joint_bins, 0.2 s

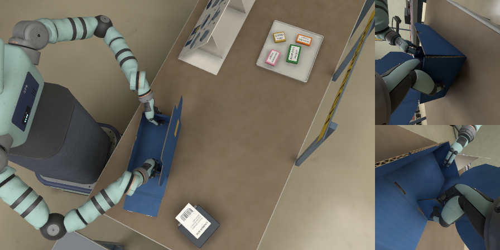R joints 56 45 -56 87 88 -53 -32, 562 -109 829, 34 -5 -94, 12 99 0, 0, tips 15 32 90, 16 43 90, 5 38 53. L joints 40 44 -45 101 65 -50 -34, 533 115 818, 57 4 -82, -6 100 1, 5, tips 13 -33 103, 17 -49 105, 3 -51 104. Torso joints 242. Base. Camera 838 -368 2422, -11 28 -95, 98 19 -6

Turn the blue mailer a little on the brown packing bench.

129 127 128 126 129 127 126 0 128 128 128 128 128 128 128 128 128 127 125 126 125 121 127 130 0 128 128 128 128 128 128 128 128 128 128 128 128 128
